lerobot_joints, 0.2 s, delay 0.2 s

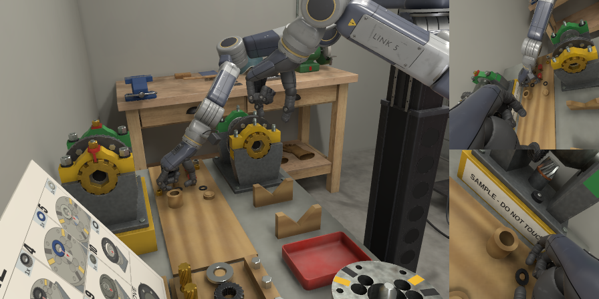R joints 19 76 -111 68 45 -44 69, 616 -60 12, 1 0 -100, 99 13 1, 21, tips 17 22 107, 17 72 108, 6 44 74, -10 40 66, -21 39 59. L joints 63 81 -62 104 100 -85 -19, 439 201 290, 0 0 -100, -50 86 0, 28, tips 15 -17 124, 15 -76 125, 6 -44 74, -10 -40 66, -21 -39 60. Torso joints 637. Base. Camera 720 835 505, -25 -89 -39, -96 29 -5
{"right_j1.pos": 18.6, "right_j2.pos": 75.8, "right_j3.pos": -111.4, "right_j4.pos": 67.6, "right_j5.pos": 44.8, "right_j6.pos": -43.8, "right_j7.pos": 69.4, "right_grip.pos": 22, "right_thumb_x.pos": 16.8, "right_thumb_y.pos": 21.8, "right_thumb_z.pos": 106.5, "right_index_x.pos": 17.1, "right_index_y.pos": 72.2, "right_index_z.pos": 107.7, "right_middle_x.pos": 6.5, "right_middle_y.pos": 43.7, "right_middle_z.pos": 73.8, "right_ring_x.pos": -9.9, "right_ring_y.pos": 40.1, "right_ring_z.pos": 65.7, "right_little_x.pos": -21.2, "right_little_y.pos": 39.3, "right_little_z.pos": 59.2, "left_j1.pos": 63.2, "left_j2.pos": 80.7, "left_j3.pos": -62.0, "left_j4.pos": 104.1, "left_j5.pos": 100.0, "left_j6.pos": -84.7, "left_j7.pos": -19.2, "left_grip.pos": 29, "left_thumb_x.pos": 15.4, "left_thumb_y.pos": -17.3, "left_thumb_z.pos": 124.1, "left_index_x.pos": 15.1, "left_index_y.pos": -76.4, "left_index_z.pos": 125.4, "left_middle_x.pos": 6.2, "left_middle_y.pos": -43.8, "left_middle_z.pos": 74.4, "left_ring_x.pos": -9.7, "left_ring_y.pos": -40.1, "left_ring_z.pos": 66.0, "left_little_x.pos": -21.2, "left_little_y.pos": -39.1, "left_little_z.pos": 59.6, "t1.pos": 637.0, "forward.pos": 0.0, "left.pos": 0.0, "turn_left.pos": 0.0}

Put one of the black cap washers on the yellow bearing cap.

{"right_j1.pos": 18.3, "right_j2.pos": 74.9, "right_j3.pos": -111.5, "right_j4.pos": 66.7, "right_j5.pos": 44.0, "right_j6.pos": -43.3, "right_j7.pos": 69.7, "right_grip.pos": 17, "right_thumb_x.pos": 16.8, "right_thumb_y.pos": 25.8, "right_thumb_z.pos": 106.5, "right_index_x.pos": 17.1, "right_index_y.pos": 68.2, "right_index_z.pos": 107.7, "right_middle_x.pos": 6.5, "right_middle_y.pos": 43.5, "right_middle_z.pos": 73.4, "right_ring_x.pos": -9.9, "right_ring_y.pos": 40.0, "right_ring_z.pos": 65.7, "right_little_x.pos": -21.0, "right_little_y.pos": 39.2, "right_little_z.pos": 59.1, "left_j1.pos": 63.2, "left_j2.pos": 80.6, "left_j3.pos": -62.0, "left_j4.pos": 104.1, "left_j5.pos": 100.0, "left_j6.pos": -84.6, "left_j7.pos": -19.2, "left_grip.pos": 28, "left_thumb_x.pos": 15.4, "left_thumb_y.pos": -17.3, "left_thumb_z.pos": 124.1, "left_index_x.pos": 15.2, "left_index_y.pos": -75.9, "left_index_z.pos": 125.2, "left_middle_x.pos": 6.2, "left_middle_y.pos": -43.9, "left_middle_z.pos": 74.3, "left_ring_x.pos": -9.7, "left_ring_y.pos": -40.2, "left_ring_z.pos": 66.0, "left_little_x.pos": -20.6, "left_little_y.pos": -39.3, "left_little_z.pos": 59.6, "t1.pos": 637.0, "forward.pos": 0.0, "left.pos": 0.0, "turn_left.pos": 0.0}
